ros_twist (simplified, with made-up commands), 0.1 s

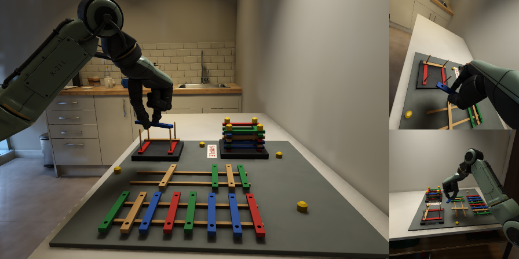R 507 240 143, 1 -1 -100, 63 78 0, 1, tips 19 42 148, 21 70 150, 9 54 75, -14 52 68. Base. Camera 605 -366 284, 2 96 -26, 100 -3 -2

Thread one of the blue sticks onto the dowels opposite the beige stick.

twist: {linear: {x: -0.021, y: 0.131, z: 0.001}, angular: {x: 0.08, y: 0.01, z: 1.17}}
gripper: {position: 0.000}
thumb: {thumb_x: 0.000, thumb_y: 0.000, thumb_z: 0.000}
index: {index_x: 0.000, index_y: 0.000, index_z: 0.000}
middle: {middle_x: 0.000, middle_y: 0.000, middle_z: 0.000}
ring: {ring_x: 0.000, ring_y: 0.000, ring_z: 0.000}
cmd_vel: {linear: {x: 0.000, y: 0.000}, angular: {z: 0.00}}
